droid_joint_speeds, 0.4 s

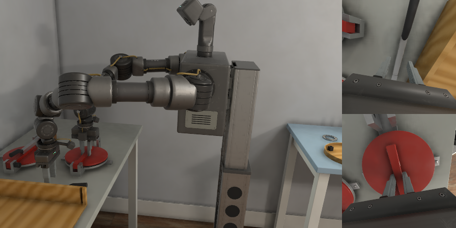R joints 91 -11 -114 64 -68 10 77, 551 37 49, 2 0 -100, -100 0 -2, 19. L joints 96 27 -121 78 -62 11 148, 598 280 56, 0 -1 -100, -8 100 -1, 44. Torso joints 775. Base. Camera 48 1264 688, 9 -94 -33, -99 -11 4

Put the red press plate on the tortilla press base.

[-0.04, -0.02, -0.03, -0.09, 0.01, 0.05, -0.06, 1.00, 0.00, 0.00, 0.00, 0.00, 0.00, 0.00, 0.00, 0.60, 0.000, 0.000, 0.000, 0.000]
